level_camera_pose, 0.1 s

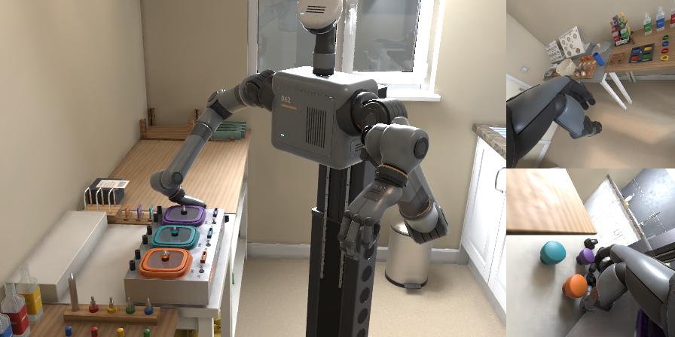R -201 906 1741, 12 98 -16, 89 -3 46, 16, tips 18 24 108, 26 68 109, 6 44 75, -13 40 67. L 215 527 929, 0 100 0, 72 0 70, 36, tips 17 -20 124, 26 -73 124, 6 -73 124, -13 -40 67. Base. Camera 1767, 0 36 93, 100 -1 0
R450726685512598484589497546016t500500500i500500500m500500500r500500500 L554632482500600500572500570036t500500500i500500500m500500500r500500500 B500500500

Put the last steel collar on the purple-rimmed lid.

R450727685512598484589497546013t498500500i500495500 L554632482500600500572500570037m500499500
